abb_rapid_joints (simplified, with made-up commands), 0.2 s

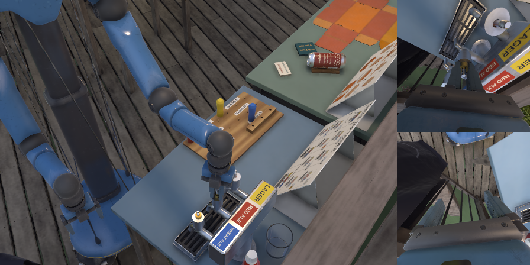R joints -7 9 104 0 -113 7, 478 -165 151, 0 0 -100, 0 100 0, 94. L joints 4 45 65 7 -105 -53, 691 229 258, 8 -11 -99, 78 62 0, 18. Torso joints 833. Base. Camera 1244 -154 1341, -56 33 -76, 54 84 -4
T_ROB_R: MoveAbsJ [-7.3,9.1,103.8,0.0,-113.0,7.3], v10, fine, tool0;
T_ROB_R: g_MoveTo 94.0;
T_ROB_L: MoveAbsJ [3.6,44.9,65.0,6.6,-105.4,-53.1], v10, fine, tool0;
T_ROB_L: g_MoveTo 17.9;
Set_torso [833.5];
Set_base [0.0,0.0,0.0];

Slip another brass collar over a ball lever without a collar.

T_ROB_R: MoveAbsJ [-7.3,9.1,103.8,0.0,-112.9,7.3], v10, fine, tool0;
T_ROB_L: MoveAbsJ [3.6,45.0,64.8,6.6,-105.2,-53.0], v10, fine, tool0;
T_ROB_L: g_MoveTo 29.9;
